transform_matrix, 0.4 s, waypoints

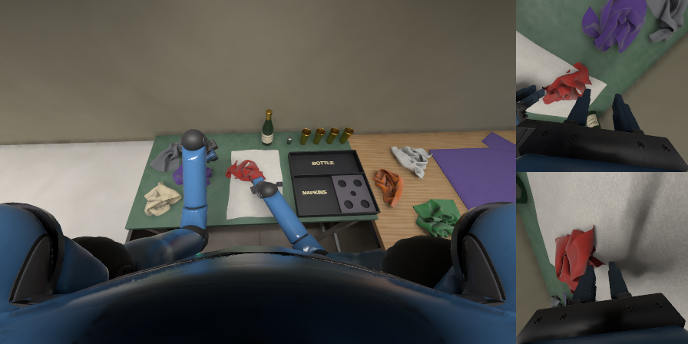R 496 12 82, 52 25 -82, -74 -35 -58, 26. L 556 207 280, 42 0 -91, 78 51 36, 41. Base. Head 0 60. Camera 96 0 915, 50 0 -87, 0 -100 0
right matrix: 0.430 -0.737 0.522 0.496 -0.903 -0.349 0.250 0.012 -0.002 -0.579 -0.816 0.082; gripper: 0.026
left matrix: -0.461 0.781 0.421 0.556 0.862 0.507 0.002 0.207 -0.212 0.364 -0.907 0.280; gripper: 0.041
base: 0.000 0.000 0.000
head: -0.002 1.049

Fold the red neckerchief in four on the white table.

right matrix: 0.422 -0.828 0.368 0.497 -0.906 -0.387 0.170 0.012 0.001 -0.406 -0.914 0.079; gripper: 0.029
left matrix: -0.461 0.781 0.421 0.557 0.862 0.507 0.002 0.207 -0.212 0.363 -0.907 0.279
head: -0.003 1.048
